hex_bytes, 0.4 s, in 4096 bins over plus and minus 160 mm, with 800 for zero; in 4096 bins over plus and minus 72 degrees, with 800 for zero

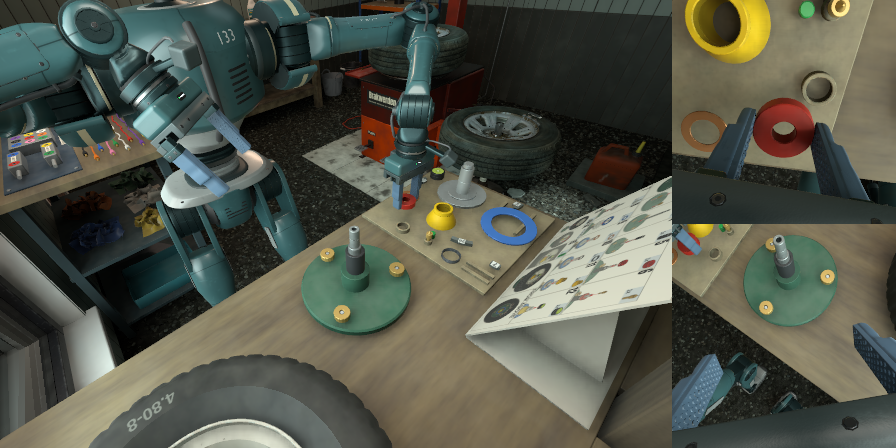R -173 235 418, 54 84 -2, -5 1 -100, 110. L 140 453 598, 1 100 -1, -80 0 -60, 47. Base. Camera 526, -4 66 75, 100 6 0

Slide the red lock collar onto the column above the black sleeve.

800800800800800800000966BC85718008008009C3800800800
